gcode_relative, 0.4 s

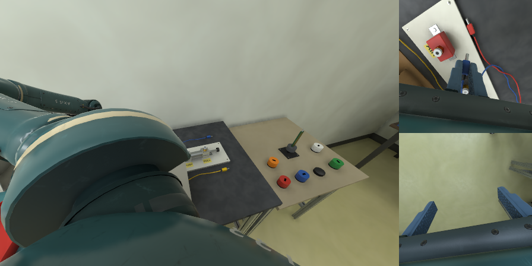R 274 -511 358, 0 0 -100, 0 100 0, 110. L -4 638 131, 1 -6 -100, 85 52 -2, 13. Base. Head 55 41. Camera 77 69 586, 44 62 -65, 82 -57 0

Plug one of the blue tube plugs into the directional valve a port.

T2 G91 G1 X56.5 Y-56.3 Z4.2 A-21.6 B-12.1 C-17.8 S0.4
